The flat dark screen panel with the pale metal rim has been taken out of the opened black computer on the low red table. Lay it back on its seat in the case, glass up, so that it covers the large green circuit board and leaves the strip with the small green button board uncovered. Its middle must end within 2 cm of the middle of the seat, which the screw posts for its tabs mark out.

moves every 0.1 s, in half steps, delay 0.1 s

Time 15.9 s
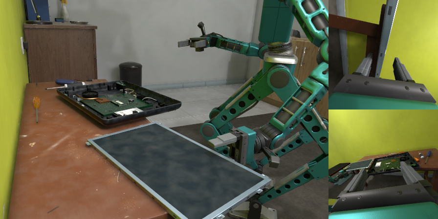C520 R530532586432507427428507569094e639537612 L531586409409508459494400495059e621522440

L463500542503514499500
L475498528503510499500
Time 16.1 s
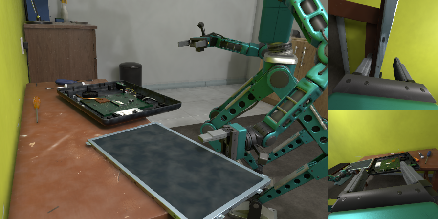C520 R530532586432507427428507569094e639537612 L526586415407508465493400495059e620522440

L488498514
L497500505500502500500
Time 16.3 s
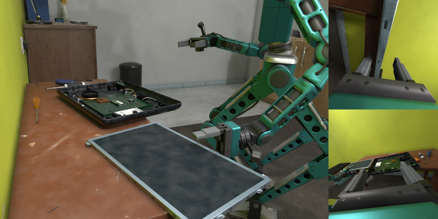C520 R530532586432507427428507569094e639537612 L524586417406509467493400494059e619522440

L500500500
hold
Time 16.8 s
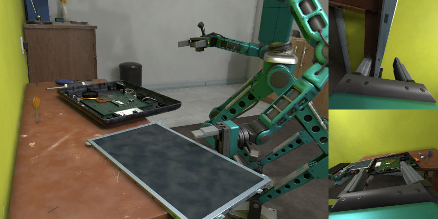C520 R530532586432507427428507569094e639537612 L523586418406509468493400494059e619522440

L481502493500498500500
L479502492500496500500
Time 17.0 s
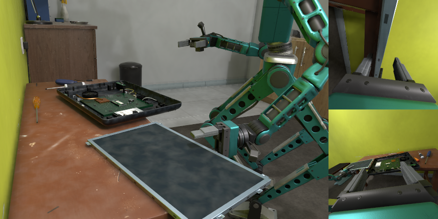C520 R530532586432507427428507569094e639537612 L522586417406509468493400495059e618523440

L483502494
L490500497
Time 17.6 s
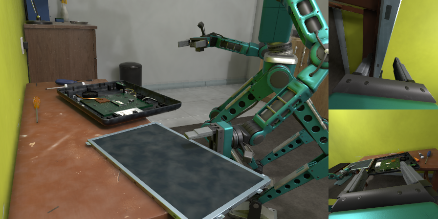C520 R530532586432507427428507569094e639537612 L519587416406508466493400494059e615524440

L500500500500500500460
L500500500500500500460
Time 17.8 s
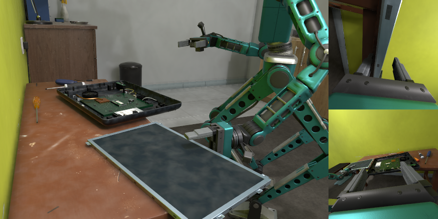C520 R530532586432507427428507569094e639537612 L519587416406508467494400495047e615524440

L500500500500500500460
L498494499500500500466
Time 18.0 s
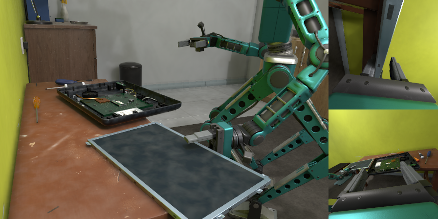C520 R530532586432507427428507569094e639537612 L519587416406508467493400495030e615524440

L498494499
hold
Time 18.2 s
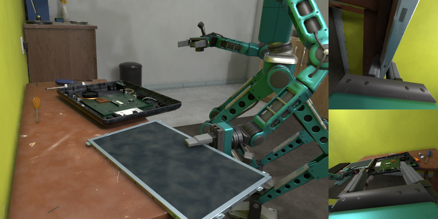C520 R530532586432507427428507569094e639537612 L519587416406508467493400495017e615524440

hold
hold
L498484499
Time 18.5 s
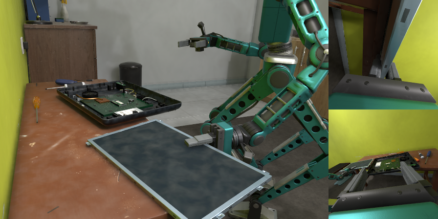C520 R530532586432507427428507569094e639537612 L519587416406508467494400495017e615524440

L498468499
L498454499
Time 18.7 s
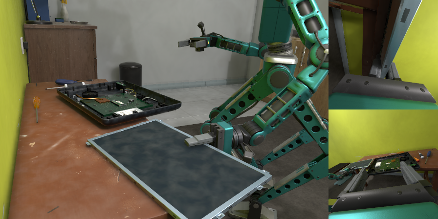C520 R530532586432507427428507569094e639537612 L519585416406508466494400495017e617523439

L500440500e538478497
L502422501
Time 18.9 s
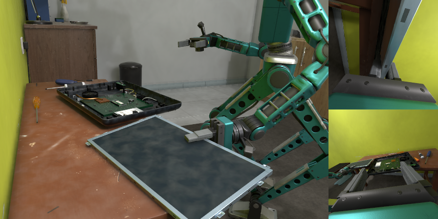C520 R530532586432507427428507569094e639537612 L519581416406511467491401492018e622520439

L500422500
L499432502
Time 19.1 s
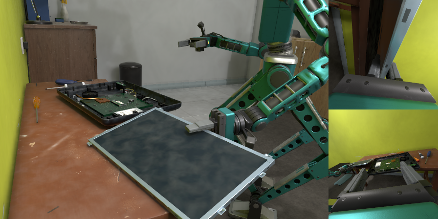C520 R530532586432507427428507569094e639537612 L519574416406511467491401493026e624518438

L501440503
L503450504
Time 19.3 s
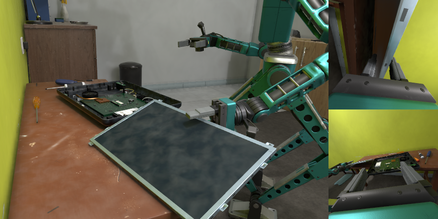C520 R530532586432507427428507569094e639537612 L519566416406510467492401494047e629515438

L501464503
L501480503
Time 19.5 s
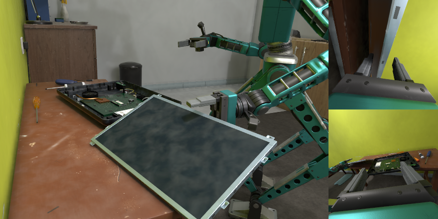C520 R530532586432507427428507569094e639537612 L519562416406510467492401494059e630514438

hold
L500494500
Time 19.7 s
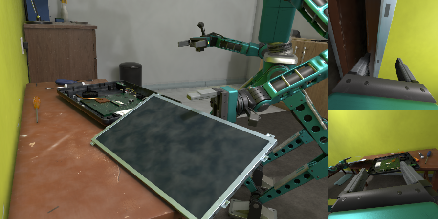C520 R530532586432507427428507569094e639537612 L519560416406509467492400494076e631514439

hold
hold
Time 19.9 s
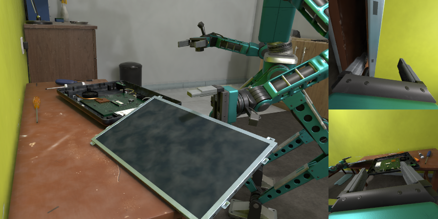C520 R530532586432507427428507569094e639537612 L519560416406509467492400494080e631514439

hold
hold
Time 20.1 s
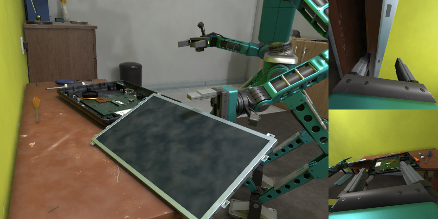C520 R530532586432507427428507569094e639537612 L519560416406509467493400494062e631514438

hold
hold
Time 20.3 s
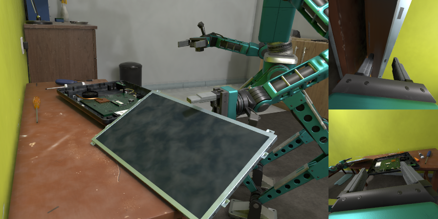C520 R530532586432507427428507569094e639537612 L519560416406509467493400494048e631514438

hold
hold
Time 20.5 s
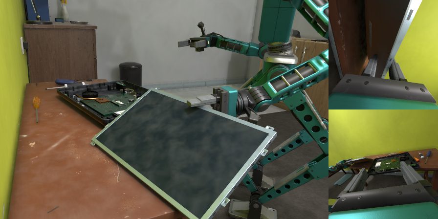C520 R530532586432507427428507569094e639537612 L519561416406510467492401493032e631514439

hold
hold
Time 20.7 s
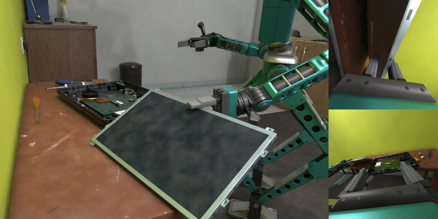C520 R530532586432507427428507569094e639537612 L519561416406511467491401492031e632514439

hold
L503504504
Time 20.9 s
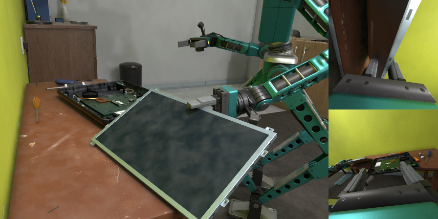C520 R530532586432507427428507569094e639537612 L519561416406511467491401492031e632513439

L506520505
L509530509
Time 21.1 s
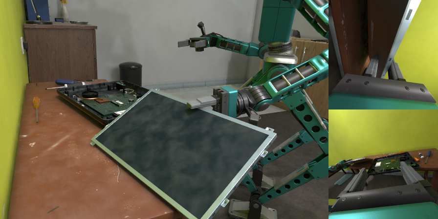C520 R530532586432507427428507569094e639537612 L520563417406511467491401492029e631514439

L511538510
L511542510
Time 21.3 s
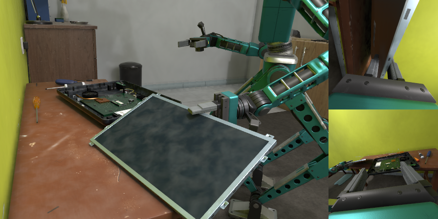C520 R530532586432507427428507569094e639537612 L521567418406511467491401492025e629515439

L506540505
L504538504
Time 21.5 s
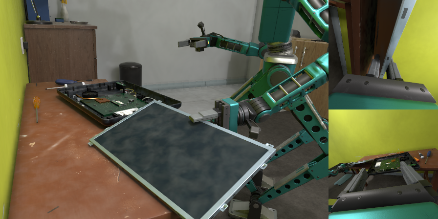C520 R530532586432507427428507569094e639537612 L522573419406511467491401493021e627517439

L504536502496498504500
L502534501
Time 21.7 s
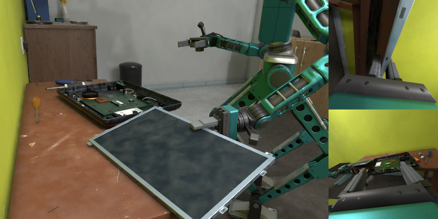C520 R530532586432507427428507569094e639537612 L522577419406510467492401493018e624519440

L503538499496500503540
L500532500497500501540
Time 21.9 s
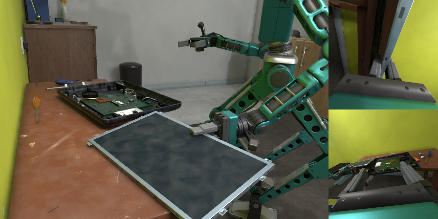C520 R530532586432507427428507569094e639537612 L522582419406509466493400494017e621522440

L500526500500500500540
L500514500500498500535
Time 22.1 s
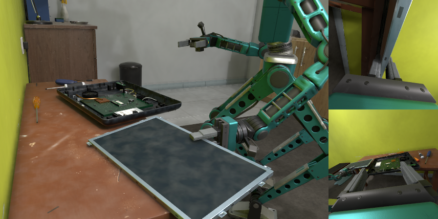C520 R530532586432507427428507569094e639537612 L522584419406508466493400495026e620522441

hold
L504504500501500498500
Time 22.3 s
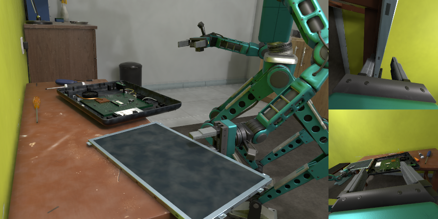C520 R530532586432507427428507569094e639537612 L522586419406507466494400495054e619524441

hold
hold
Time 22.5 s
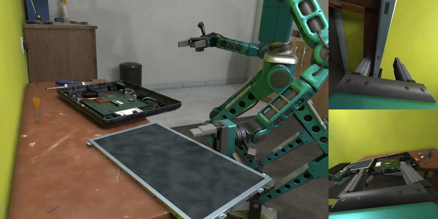C520 R530532586432507427428507569094e639537612 L522586419406508466494400495061e619523441

hold
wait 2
L492502494
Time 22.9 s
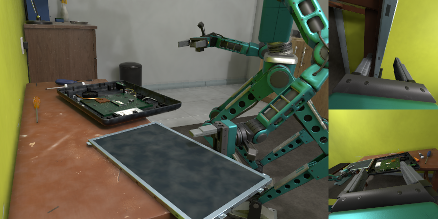C520 R530532586432507427428507569094e639537612 L522586419406508466494400495061e619523441

L484502487e490506502
L482502487
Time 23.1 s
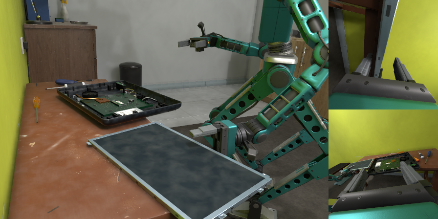C520 R530532586432507427428507569094e639537612 L521586418406508466494400495061e617524441

L486502488
L489500495
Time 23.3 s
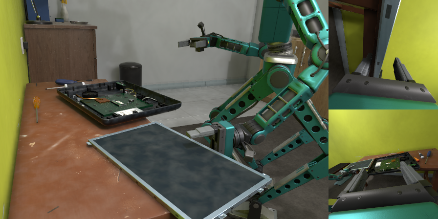C520 R530532586432507427428507569094e639537612 L519587417406508466494400495061e616525441

hold
hold
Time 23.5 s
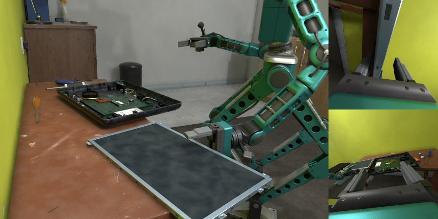C520 R530532586432507427428507569094e639537612 L518587416406508466494400495061e616525441

L501500498500500500460
L501500498500500500460
L500500500500500500460
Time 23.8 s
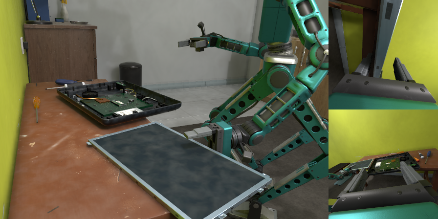C520 R530532586432507427428507569094e639537612 L518587416406508466494400495059e615525441

L502500501500500500460
L500500500500500500460
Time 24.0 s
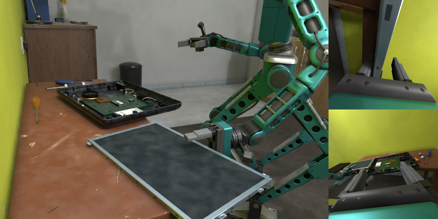C520 R530532586432507427428507569094e639537612 L518587416406508466494400495042e615525441

L500496500500500500462
hold
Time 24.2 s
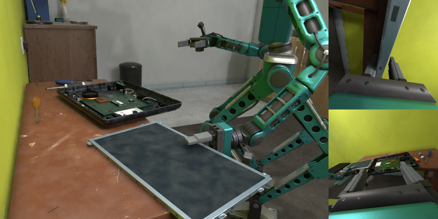C520 R530532586432507427428507569094e639537612 L519587416406508466493400495024e616525441

hold
hold
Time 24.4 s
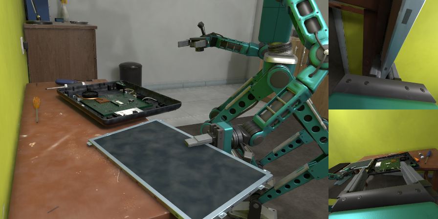C520 R530532586432507427428507569094e639537612 L519587416406508466494400495017e616525441

hold
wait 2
L498486499
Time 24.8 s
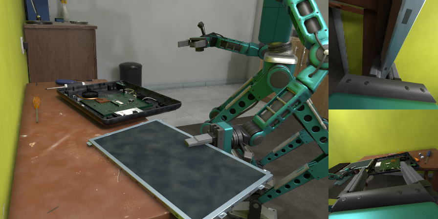C520 R530532586432507427428507569094e639537612 L519587416406508466494400495017e616525441

L497470501
L498454499
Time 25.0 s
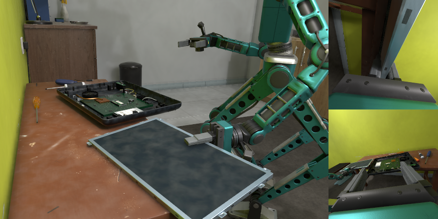C520 R530532586432507427428507569094e639537612 L519584416406508466493400494017e618523440

L500440500
L500420500
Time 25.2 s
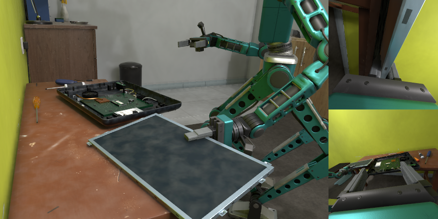C520 R530532586432507427428507569094e639537612 L519579416407512466490401492019e622520439

L499414502
L496416500492500512500
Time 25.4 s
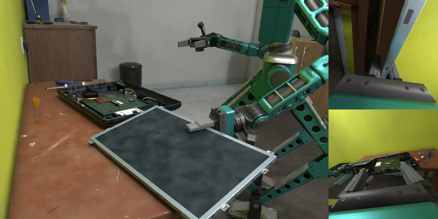C520 R530532586432507427428507569094e639537612 L519571416407513466489401491020e627517438

L496426503e522490509
L497442501e517496511
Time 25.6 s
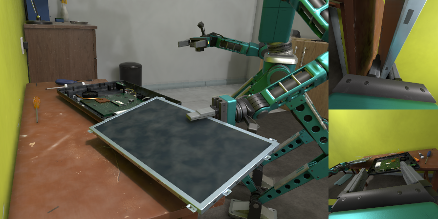C520 R529532586432507427428507569094e639537612 L519565416407512467490401492020e630515439

L497456501e507498504
L498474499
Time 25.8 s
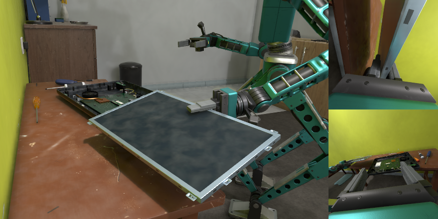C520 R530532586432507427428507569094e639537612 L519561416407512466490401492020e632514440

hold
hold
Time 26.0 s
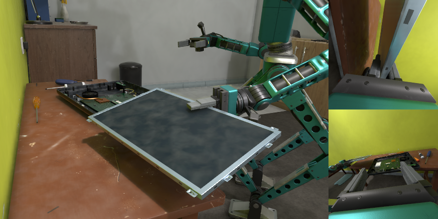C520 R530532585432507427428507569094e639537612 L519560416407511466491401492020e632514440

hold
L490488515
L481490533
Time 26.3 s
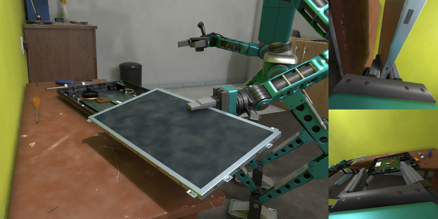C520 R530532586432507427428507569094e639537612 L519560416407511466491401492020e632515441

L471490553
L461492568
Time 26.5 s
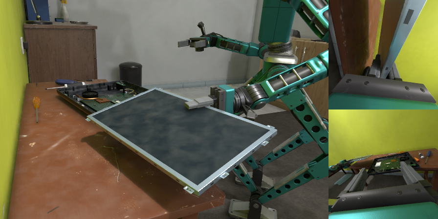C520 R530532586432507427428507569094e639537612 L516561421407511466491401492020e631519445

L454492582493500510500
L450490589492502512500
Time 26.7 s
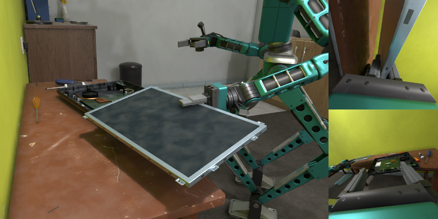C520 R530532586432507427428507569094e639537612 L512561429407511466491401492020e629525453

L449490593
L449492593
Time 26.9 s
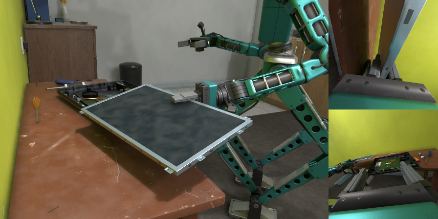C520 R530532586432507427428507569094e639537612 L507561436407510466492401493020e627528456

L448492595
L448490595
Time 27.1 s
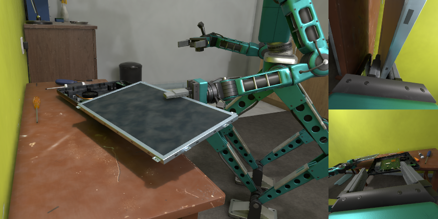C520 R530532586432507427428507569094e639537612 L500562449407510466492401493020e621535468

L448490595
L449490593e448520541
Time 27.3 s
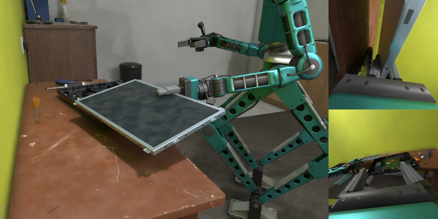C520 R530532586432507427428507569094e639537612 L495562460407510466492401493020e615538476

L449490593e444516530
L449490593e436514510
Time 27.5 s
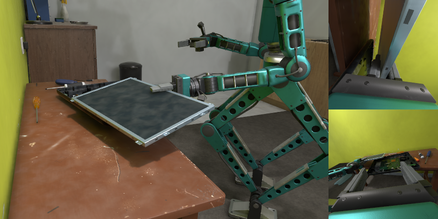C520 R529532586432507427428507569094e639537612 L489563470407510466492401494020e610539481

L447490596e433512518
L446486598e427510515
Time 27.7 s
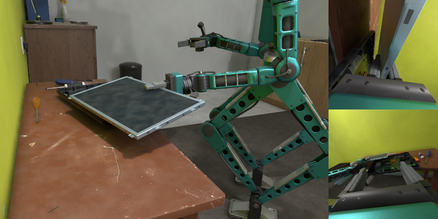C520 R529532586432507427428507569094e639537612 L483564480407510465492401493020e603541484

L446486594e424506518
L446486594e419500518
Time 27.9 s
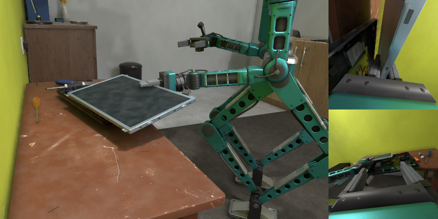C520 R530532586432507427428507569094e639537612 L479564488407510465492401493020e599541486

L449488593e417496518
L450486591e413490517
